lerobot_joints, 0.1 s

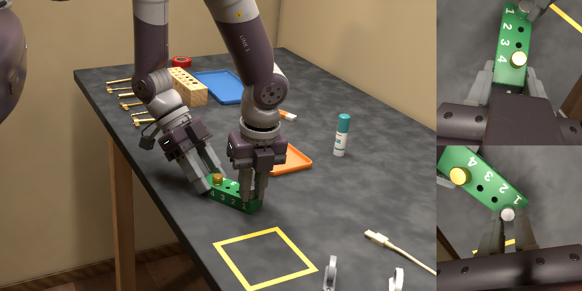R joints -14 79 -6 80 15 26 89, 525 -48 47, 1 12 -99, 100 3 1, 19. L joints -7 55 49 76 -42 -42 0, 469 37 25, 44 -50 -75, -75 -66 0, 44. Torso joints 873. Camera 235 -860 583, 23 86 -46, 97 -24 4
{"right_j1.pos": -13.8, "right_j2.pos": 78.5, "right_j3.pos": -6.1, "right_j4.pos": 79.7, "right_j5.pos": 15.2, "right_j6.pos": 26.5, "right_j7.pos": 88.8, "right_grip.pos": 20, "left_j1.pos": -7.3, "left_j2.pos": 55.4, "left_j3.pos": 48.8, "left_j4.pos": 75.6, "left_j5.pos": -41.8, "left_j6.pos": -41.7, "left_j7.pos": 0.3, "left_grip.pos": 47, "t1.pos": 873.3}

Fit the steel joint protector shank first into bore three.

{"right_j1.pos": -13.8, "right_j2.pos": 78.2, "right_j3.pos": -6.1, "right_j4.pos": 80.0, "right_j5.pos": 15.2, "right_j6.pos": 26.6, "right_j7.pos": 88.8, "right_grip.pos": 1, "left_j1.pos": -7.4, "left_j2.pos": 55.4, "left_j3.pos": 48.9, "left_j4.pos": 75.6, "left_j5.pos": -41.7, "left_j6.pos": -41.6, "left_j7.pos": 0.1, "left_grip.pos": 37, "t1.pos": 873.3}
